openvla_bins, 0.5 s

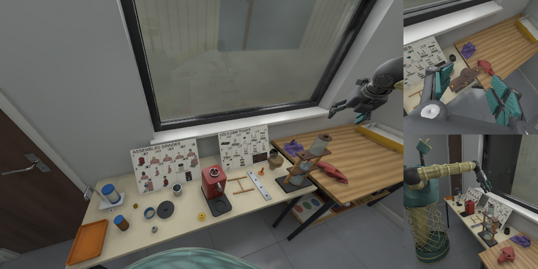R 622 -84 585, 29 39 87, 85 32 -42, 80. Base. Camera 844, 0 -80 -60

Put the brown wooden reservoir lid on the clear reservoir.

done
